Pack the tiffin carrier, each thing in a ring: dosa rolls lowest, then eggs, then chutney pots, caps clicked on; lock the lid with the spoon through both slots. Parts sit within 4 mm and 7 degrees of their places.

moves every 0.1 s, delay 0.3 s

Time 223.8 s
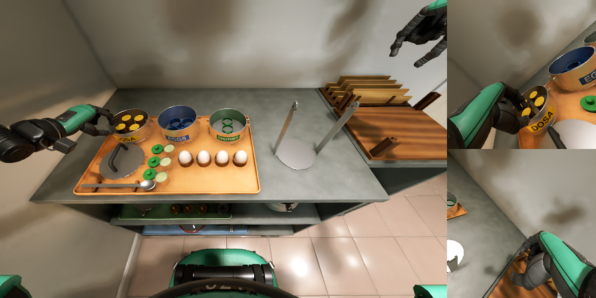C552 R611536348500600499474501596030t515516624i515577625m506543574r490540566l478539559e623525249 L406586337510589544481545413015t515468625i524438625m506439625r490460566l479461559e372536214 E500542

hold
hold
hold
hold
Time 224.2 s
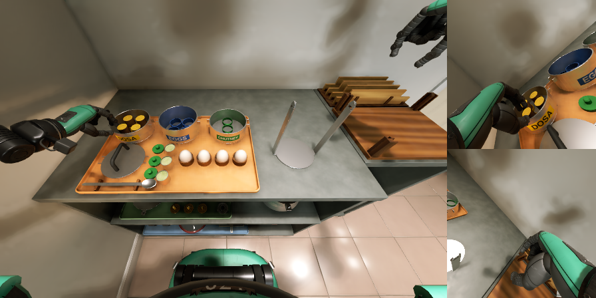C552 R611535348500600500474500596030t515516624i515577625m506543574r490540566l478539559e622525252 L406586338510589545481546413015t515468625i524438625m506439625r490460566l479461559e371536217 E500542

hold
hold
L501508501
L501515501500499500500
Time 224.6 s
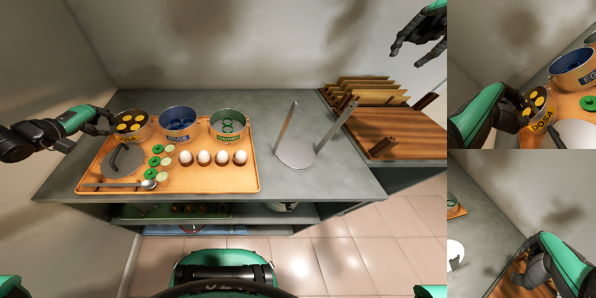C552 R611535348500600500474500596030t515516624i515577625m506543574r490540566l478539559e623525252 L406586338510589545481546413015t515468625i524438625m506439625r490460566l479461559e371536216 E500542

L501519501
L500518500500499500500t500497500i500502500m500502500
L500517500t500494500i500505500m500505500e499498507
L500515500
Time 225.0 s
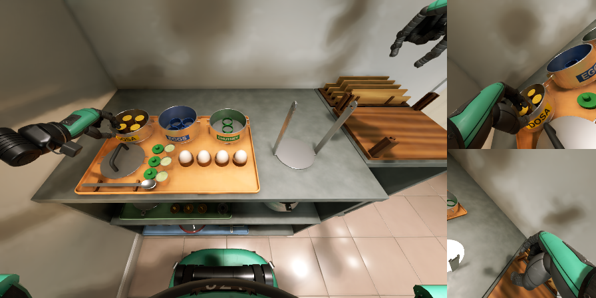C552 R611535348500600500474500596030t515516624i515577625m506543574r490540566l478539559e623525251 L406590338510589545482546413015t515468625i524438625m506439625r490460566l479461559e371536217 E500542

L501509500t500495500i500505500m500505500
L500503500t500495500i500505500m500505500
Lt500497500i500505500m500505500
Lt500498499i500502499m500501499
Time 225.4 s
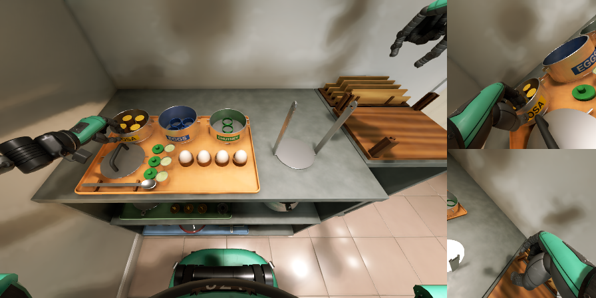C552 R611535348500600500474500596030t515516624i515577625m506543574r490540566l478539559e623525251 L406597338509589544482545413005t515463625i524443625m506443625r490460566l479461559e371536220 E500542

Lt502477490i497511495m499510494r500500498l500500499
Lt506458474i495521489m498520487r500500497l501500497
Lt509449461i493527484m497526482
Lm497526481r500500497l501499497
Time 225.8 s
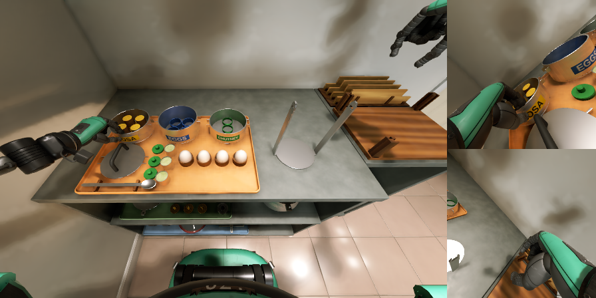C552 R611535348500600500474500596030t515516624i515577625m506543574r490540566l478539559e622525251 L406597338509589545482546413002t515462625i524445626m507445626r490460566l479461559e371537220 E500542

Lt510452463i494528483m497527481r500500497l501500497
Lt509453464m497527481l500500498
L500498499r500500497l500500498
L500497499
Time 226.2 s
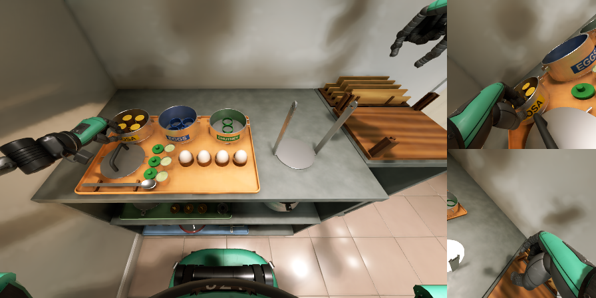C552 R611535348500600500474500596030t515516624i515577625m506543574r490540566l478539559e623525251 L406597338509589544482545413000t515457623i524446625m507446625r490460562l479461556e371537220 E500542

Lr500499497l500499498
hold
hold
L500484499r499499499l500499499
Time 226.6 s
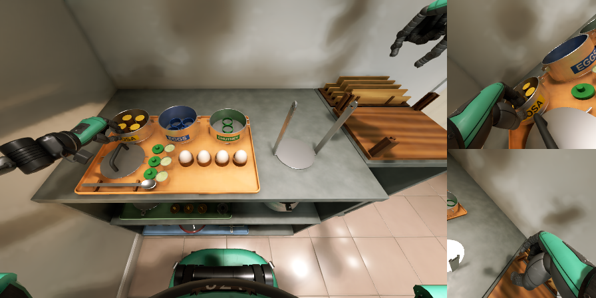C552 R611535348500600500474500596030t515516624i515577625m506543574r490540566l478539559e623525251 L406597338509589544482545413000t515458623i523446625m507446625r491460559l479460553e371536220 E500542

L501469499
L505454500
L511448500r500499499l500499499
L526451500
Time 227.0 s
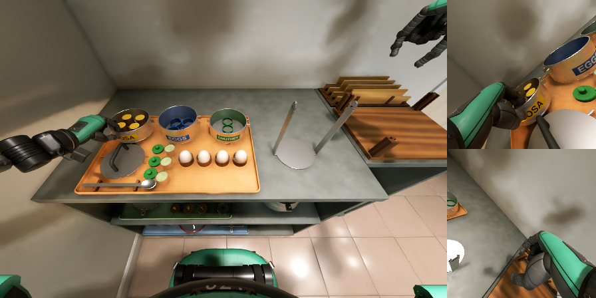C552 R611535348500600500474500596030t515516624i515577625m506543574r490540566l478539559e623525251 L406593338509589544482545412000t515458623i523446625m507446625r490459557l479459552e371536219 E500542

L540461501
L550471503
L554477503
L556480502
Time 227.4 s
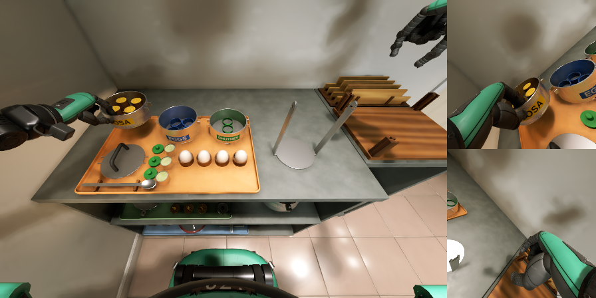C552 R611535348500600500474500596030t515516624i515577625m506543574r490540566l478539559e623525251 L413575338509589544482545412000t515458623i523446625m507446625r490458556l478458551e371533217 E500542

L556480502502500499500
L556481501
L556481500m497528480r500499499e511484547
L556481498502500500500
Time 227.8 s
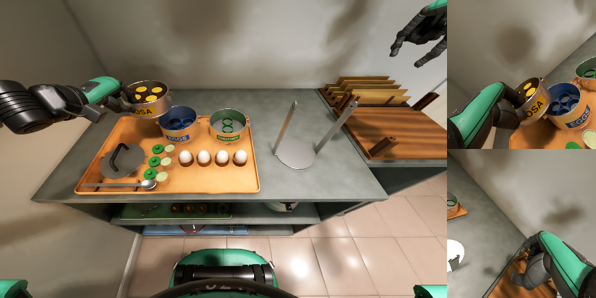C552 R611535348500600500474500596030t515516624i515577625m506543574r490540566l478539559e623525251 L435566339509589544482545412000t515458623i523446625m507446625r490458556l478458551e371531229 E500542

L555479497
L555480495
L555480495e531480548
L555481493501500499500e535479545
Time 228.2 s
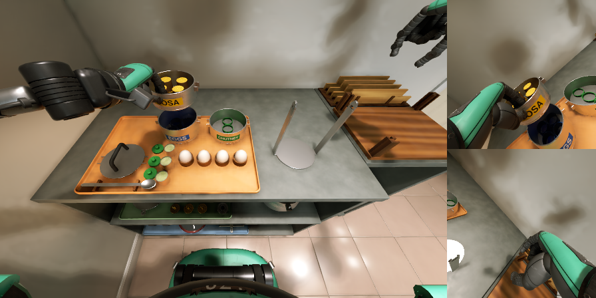C552 R611535348500600500474500596030t515516624i515577625m506543574r490540566l478539559e623525251 L458559339509589545482546413000t515458623i523446625m506446625r490457556l478458551e375525247 E500542

L555480491e540478542
L554481489e543480539
L554480488e547480534
L554481487t510454465m497528479e549481530
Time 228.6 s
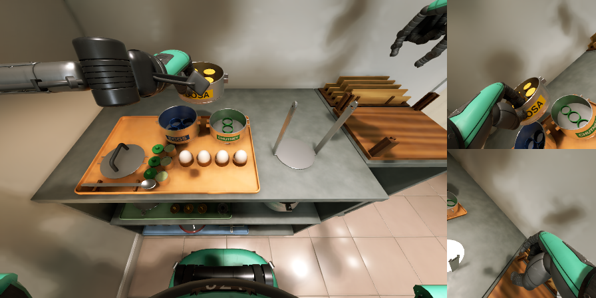C552 R611535348500600500474500596030t515516624i515577625m506543574r490540566l478539559e623525251 L480552337509589545483546413000t515458623i523446625m506446625r490457556l478458551e387517267 E500542

L554481486502500500500e551482526
L553480485e553483521
L553480485e553483516
L553480485501500499500e555484511
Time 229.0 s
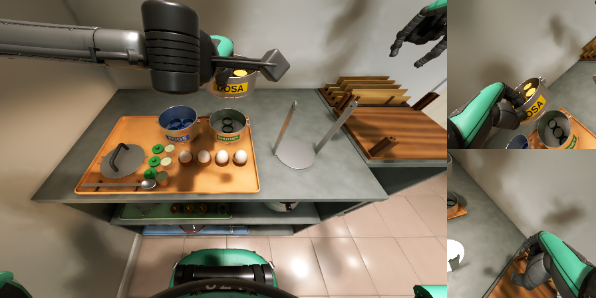C552 R611535348500600500474500596030t515516624i515577625m506543574r490540566l478539559e623525251 L502544332509589546483546413000t515458623i523446625m506446625r490457556l478458551e405509281 E500542

L553480485e554486507
L553481485e556489503
L553480486e555488498
L553481485501500499500e555490494
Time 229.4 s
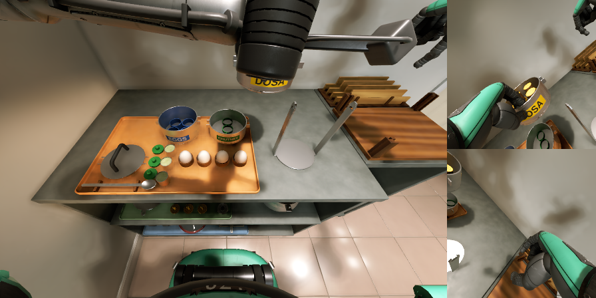C552 R611535348500600500474500596030t515516624i515577625m506543574r490540566l478539559e622525251 L522538328509588546483547414000t515458623i523446625m507446625r490457556l478458551e427503289 E500542

L552484485e553487488
L549499485502500499500e550494488
L543514488e545503490
L527526493e530510496
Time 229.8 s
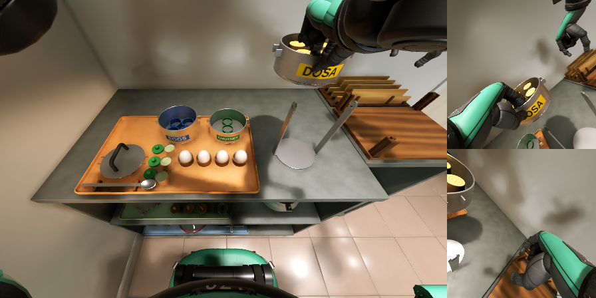C552 R611535348500600500474500596030t515516624i515577625m506543574r490540566l478539559e622525251 L546529321509588546484547413000t515458623i523446625m507446625r490457556l478458551e449498288 E500542

L511528498e513511501
L501518500
hold
hold
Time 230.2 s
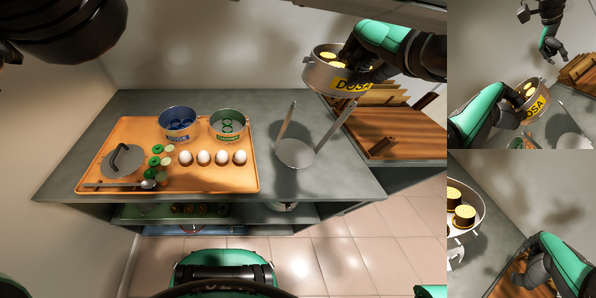C552 R611535348500600500474500596030t515516624i515577625m506543574r490540566l478539559e622525251 L561536317509588547484548414000t515458623i523446625m507446625r490457556l478458551e467498285 E500542

Lt509454466m497529478
hold
L499499500
L498499500
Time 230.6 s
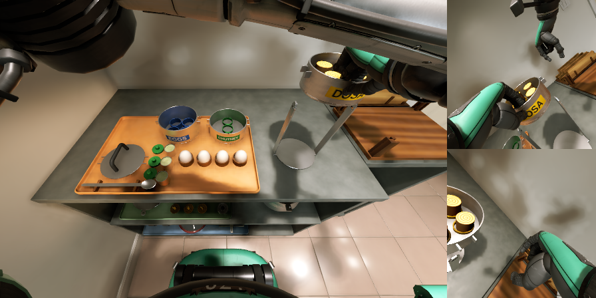C552 R611535348500600500474500596030t515516624i515577625m506543574r490540566l478539559e623525251 L561539317509588547484548414000t515458623i523446625m507446625r490457556l478458551e468500285 E500542

L498500500
hold
hold
hold
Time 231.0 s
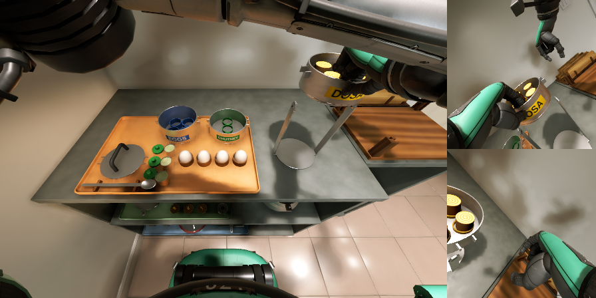C552 R611535348500600500474500596030t515516624i515577625m506543574r490540566l478539559e622525251 L561539317509588547484548414000t515458623i523446625m506446625r490457556l478458551e468500285 E500542

L498509497501499500500
L497519494e504514505
L498523487e505518506
L500520482501500500500e507516504
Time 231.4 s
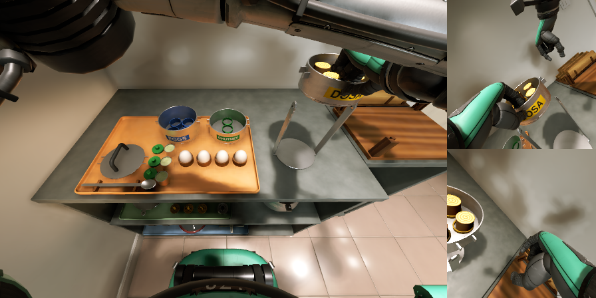C552 R611535348500600500474500596030t515516624i515577625m506543574r490540566l478539559e622525251 L561540317509588547484548414000t515458623i523446625m506446625r490457556l478458551e467500286 E500542

L500521484e507517504
L500522491e503522506
L499523497e502526507
L500522500e500528507
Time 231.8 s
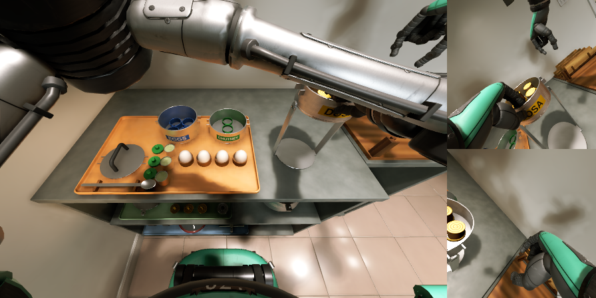C552 R611535348500600500474500596030t515516624i515577625m506543574r490540566l478539559e622525251 L560549312509587548484548414000t515458623i523446625m506446625r490457556l478458551e469506287 E500542

L499529500e502534506
L500537500e502541505
L500543500t509455467i493528483e501549503
L499546500e499555500
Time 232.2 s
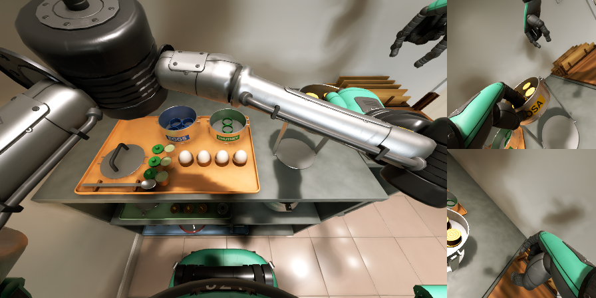C552 R611535348500600500474500596030t515516624i515577625m506543574r490540566l478539559e622525251 L560559311509587548484548414000t515458623i523446625m506446625r490457556l478458551e470516290 E500542

L499548499e497557496
L499547499e496554492
L499539499e497544491
L499530499e497533492
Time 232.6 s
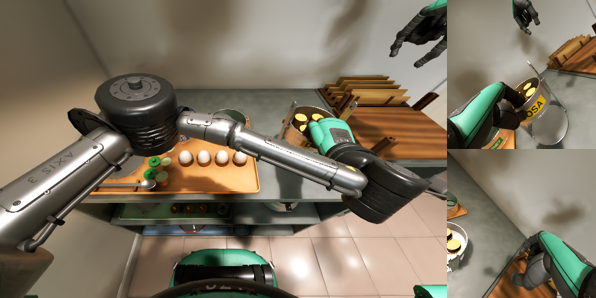C552 R611535348500600500474500596030t515516624i515577625m506543574r490540566l478539559e622525251 L560577311508588548484548414000t515458623i524447625m506446625r490457556l478458551e470535291 E500542

L500520500501500500500e498522493
L500513500e499516494
L500509499e499512495
L500509499e498511496
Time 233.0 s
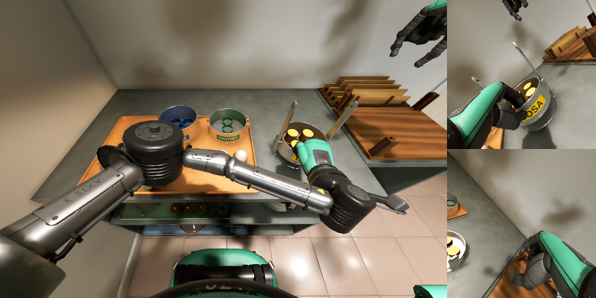C552 R611535348500600500474500596030t515516624i515577625m506543574r490540566l478539559e622525251 L560591311508588548484548414000t515458623i524447625m506446625r490457556l478458551e469554288 E500542

L500505499
hold
hold
hold
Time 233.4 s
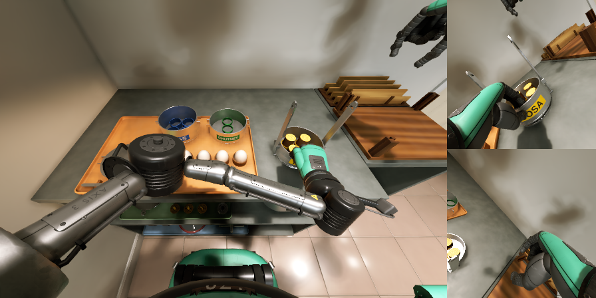C552 R611535348500600500474500596030t515516624i515577625m506543574r490540566l478539559e622525251 L560597311508588548484548414000t515458623i524447625m506446625r490457556l478458551e468559286 E500542

Lt509455468m497529477
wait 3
L501499500500500500500t504474488i496515493m498516490
Lt500499500i500501500m500501500e500505498
L500499499t500501500i501499500m499499500
L499499499t501501500i502499500m499498500
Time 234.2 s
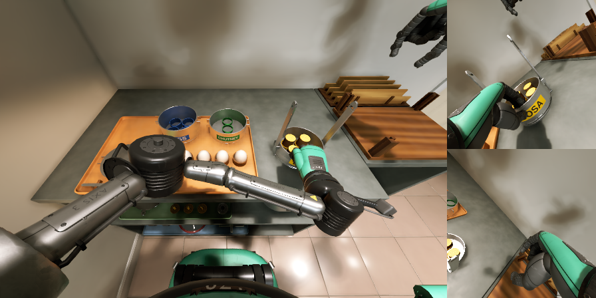C552 R611535348500600500474500596030t515516624i515577625m506543574r490540566l478539559e622525251 L560597311508588548484548414000t515458623i524447625m506446625r490457556l478458551e468560286 E500542

Lt500501499i500499499m499499499
Lt500502499i500498499m500498499
Lt500505500i500495500m500495500r500502504l500501503
Lt500506501i500495500
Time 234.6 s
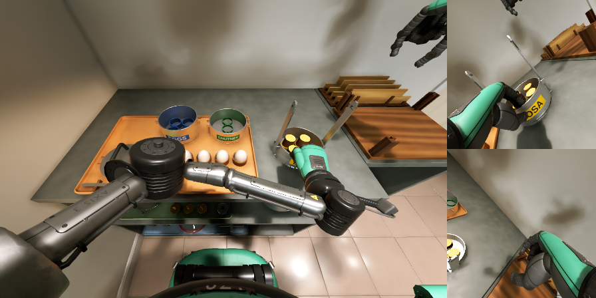C552 R611535348500600500474500596030t515516624i515577625m506543574r490540566l478539559e622525251 L560597311508588547484548414002t515461624i524444626m507443626r490457556l478458551e468561285 E500542

Lm500497500r500502507l501502506
Ll500501503
Lr500500504l500500503
Lr500500502l500500502
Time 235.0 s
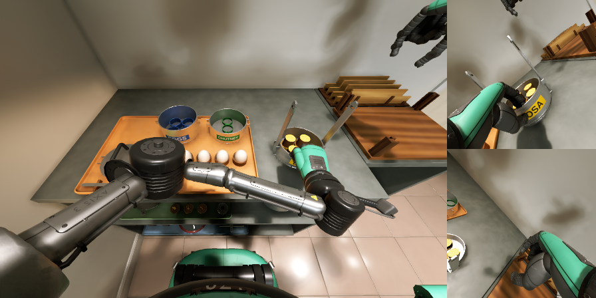C552 R611535348500600500474500596030t515516624i515577625m506543574r490540566l478539559e622525251 L560597311508588548484548414011t515465624i524440625m507439625r490459559l478459553e468561285 E500542

Lr500500502
Lr500500502
Ll500500501
L500493500e499504498
L500480500e498509495
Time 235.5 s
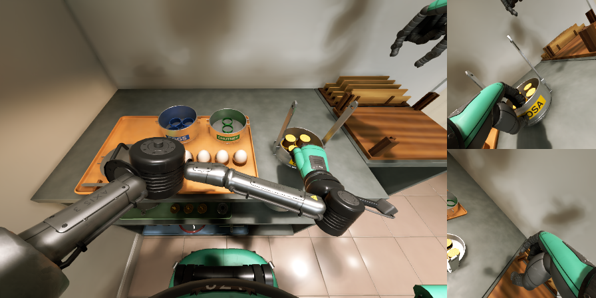C552 R611535348500600500474500596030t515516624i515577625m506543574r490540566l478539559e622525251 L560597311508588548484548414015t515468624i524438625m506438625r490460565l478460558e468561285 E500542

L500465499l501501501e500505497
L499454500
L499447500e505482507
L500444500e506467512
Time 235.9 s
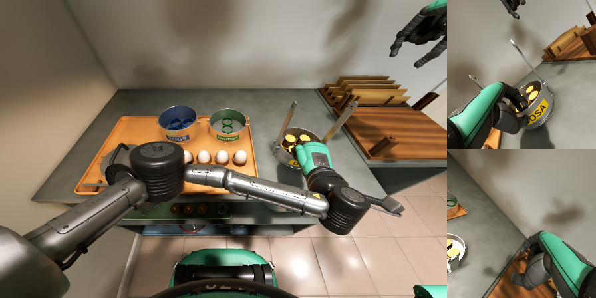C552 R611535348500600500474500596030t515516624i515577625m506543574r490540566l478539559e622525251 L560592311508588548484548414015t515468624i524438625m506438625r490459566l478460559e468563284 E500542

L497444501e503453516
L492445502e497445517
L482450505e485445517
L472458508e473448515
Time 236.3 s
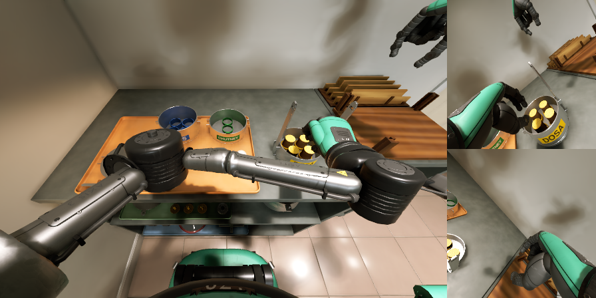C552 R611535348500600500474500596030t515516624i515577625m506543574r490540566l478539559e622525251 L560570311509588548484548414015t515468624i524438625m506438625r490459566l479461560e469556287 E500542

L461470512e459453513
L453484515499500500500e449467510
L449499516e444488507
L448509517e443503503
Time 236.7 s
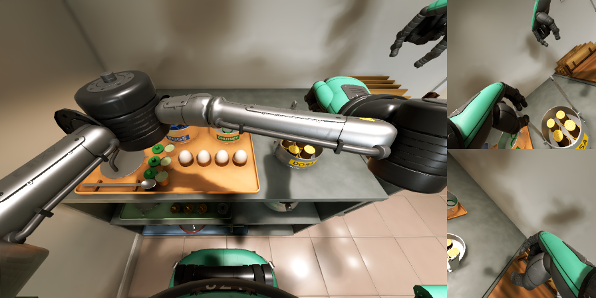C552 R611535348500600500474500596030t515516624i515577625m506543574r490540566l478539559e622525251 L552552314508587548484549414015t515468624i524438625m506438625r490459566l479461560e464535294 E500542

L449513516499501500500e443509498
L450516516e443510493
L450517516e444510489
L450517516e445515484
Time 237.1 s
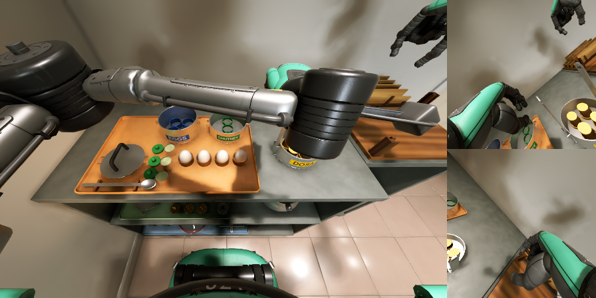C552 R611535348500600500474500596030t515516624i515577625m506543574r490540566l478539559e623525251 L531552320509588547484548414015t515468624i524438625m506438625r490459566l479461560e442527296 E500542

L450517516499500501500
L450517516
L449517515
L450517515
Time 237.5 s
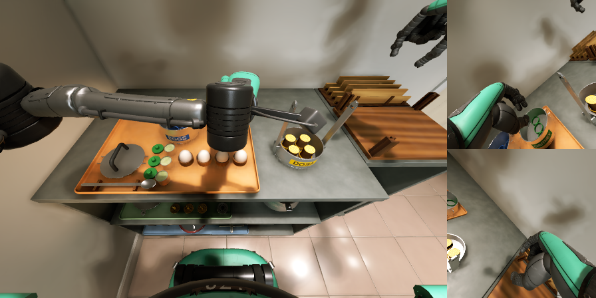C552 R611535348500600500474500596030t515516624i515577625m506543574r490540566l478539559e622525251 L511559326509588546483547413015t515468624i524438625m506438625r490459566l479461560e419532292 E500542

L450516515e455501463
L449517514499501500500
L449516512
L448517509
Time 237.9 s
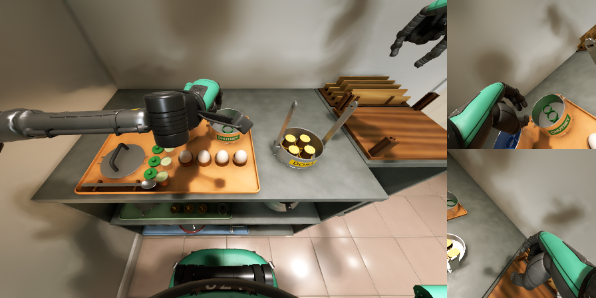C552 R611535348500600500474500596030t515516624i515577625m506543574r490540566l478539559e623525251 L490566333509588546483547413015t515468624i524438625m506438625r490459566l479461560e398537280 E500542

L448517507
L448516504
L456517502500500501500
L470519501
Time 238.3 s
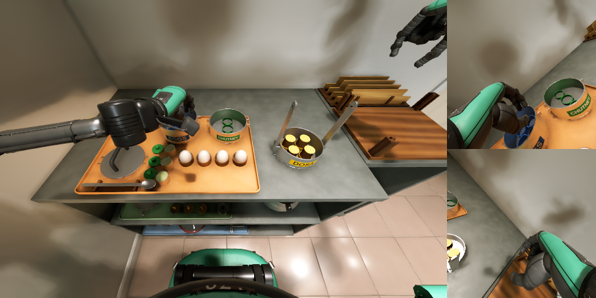C552 R611535348500600500474500596030t515516624i515577625m506543574r490540566l478539559e623525251 L469573337510589545482546413015t515468624i524438625m506438625r490459566l479461560e383537262 E500542

L485517501
hold
L499502500
hold
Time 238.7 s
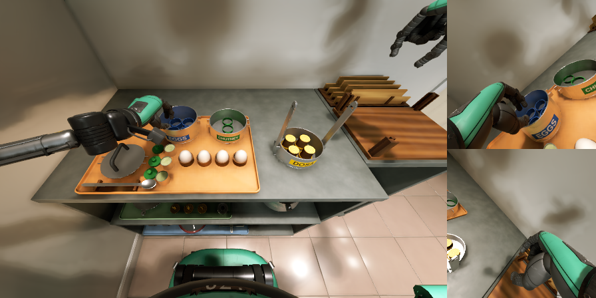C552 R611535348500600500474500596030t515516624i515577625m506543574r490540566l478539559e623525252 L454580338509589545482546413015t515468624i524438625m506438625r490459566l479461560e375537247 E500542

hold
L499508500499500500500
L499517501
L499522501
L499521500t500498500i500501500m500502500e502503504
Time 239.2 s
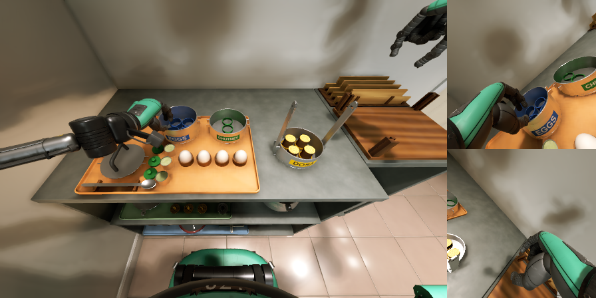C552 R611535348500600500474500596030t515516624i515577625m506543574r490540566l478539559e623525251 L453581338509589545482546413015t515468624i524438625m506438625r490459566l479461560e375537246 E500542

L500519499t500495500i500503500m500505500
L500515500
L500510500t500496500i500503500m500505500
Lt500496500i500503500m500505500
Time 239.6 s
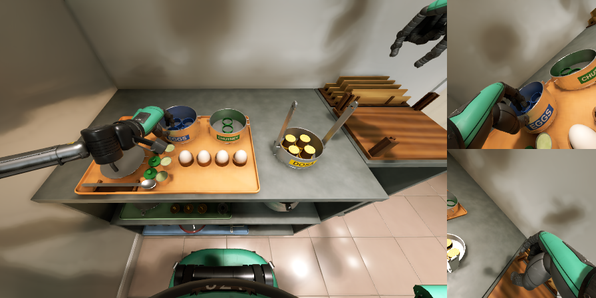C552 R611535348500600500474500596030t515516624i515577625m506543574r490540566l478539559e623525251 L453589338509589544482545412014t515467624i524438625m506439625r490459566l479461560e375539247 E500542

Lt500498500i500503500m500505500
Lt500501500i500504501m500500499
Li500504500m500500499
Li500505500
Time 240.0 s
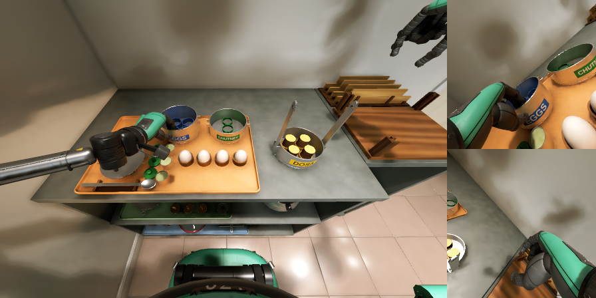C552 R611535348500600500474500596030t515516624i515577625m506543574r490540566l478539559e623525251 L453593338509589544482545413005t515463624i524442625m506444625r490459566l479461560e376539248 E500542

L500500499t501488496i499505498m499506498
Lt504466484i496515493m498516492r500500498l500500498
L500498499t508451467i494524486m498524485r500500497
L500485500t510450462i494526484m499526482l501500497
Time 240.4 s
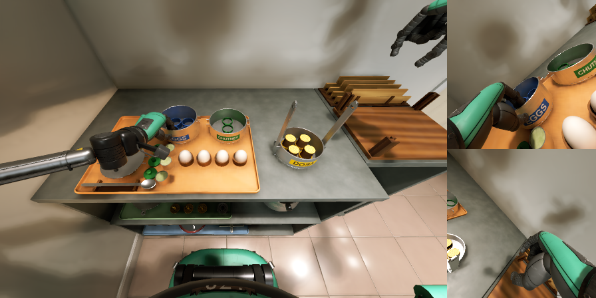C552 R611535348500600500474500596030t515516624i515577625m506543574r490540566l478539559e623525251 L453593338509589544482545413004t515464625i524445626m507444625r490459566l479461560e376539248 E500542

L500469500r500500497
L501454500t510452463m499527481r500500497l501499497
L504446499t509453464i494527484
L514445499r500500497l500500498
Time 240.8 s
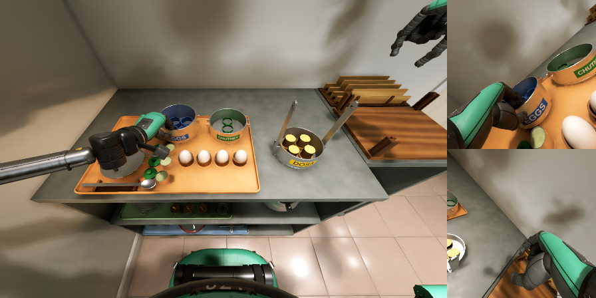C552 R611535348500600500474500596030t515516624i515577625m506543574r490540566l478539559e623525251 L453593338509590544482545412000t514459623i523447625m504446625r490459564l479461558e376539247 E500542

L525450499l500500498
L539459498r500499497l500500498e514490535
L547467498e521490544
L551472495e529490548
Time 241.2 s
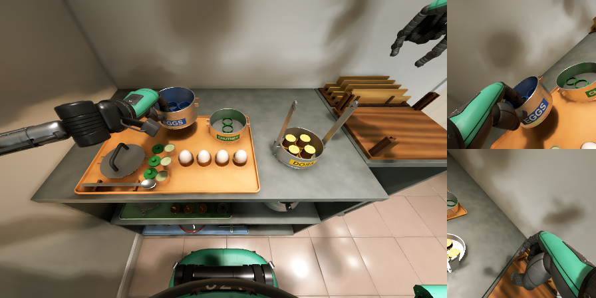C552 R611535348500600500474500596030t515516624i515577625m506543574r490540566l478539559e623525251 L455572338509589544482545412000t515458623i523447625m506446625r491460560l479460554e375534247 E500542

L552474494501499499500t509453465r499499498l500499499e532492547
L552474491e537489545
L551474489e540486541
L551473488r500499499l500499499e542483537
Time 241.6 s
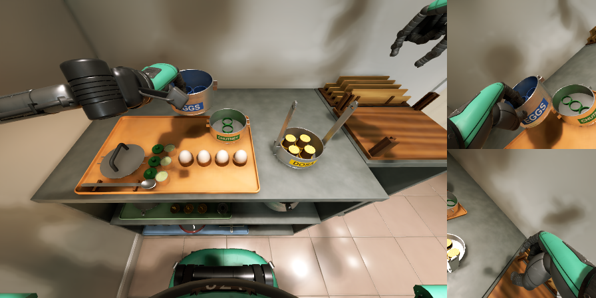C552 R611535348500600500474500596030t515516624i515577625m506543574r490540566l478539559e623525251 L472558337509590544482544412000t515458623i523447625m506446625r491459558l479460552e383531263 E500542

L551474487501501500500
L551474487
L550474488
L551474488e552479519
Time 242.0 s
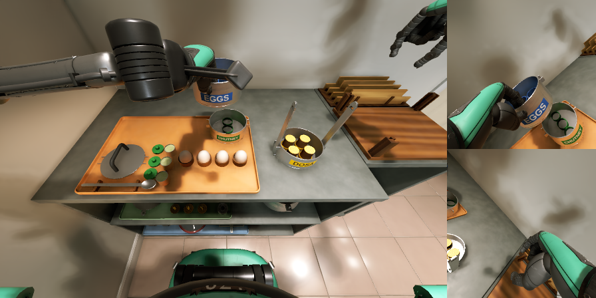C552 R611535348500600500474500596030t515516624i515577625m506543574r490540566l478539559e623525251 L490549334509589544482545412000t515458623i523447625m506446625r490458556l479459551e399525281 E500542

L551474487501500499500e552479514
L550474487e553480509
L550474487e553480504
L550474488
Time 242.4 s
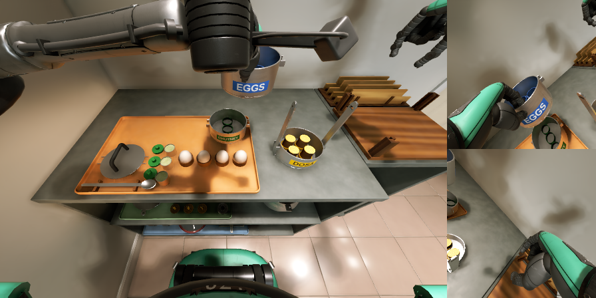C552 R611535348500600500474500596030t515516624i515577625m506543574r490540566l478539559e623525251 L514537329509589544482545413000t515458623i523447625m506446625r490457556l478458551e420518291 E500542

L551475487
L551480487t508454466m497528480e550479490
L551487487e546469482
L544508489e536470480
